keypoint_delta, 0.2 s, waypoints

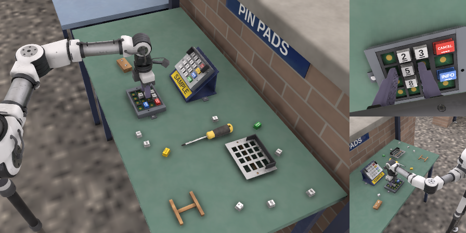R -108 875 947, 1 100 0, 40 0 -92, 34. Base. Camera 913, 1 73 68, 100 -1 0

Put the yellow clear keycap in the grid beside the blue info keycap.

R500494499 B500500500
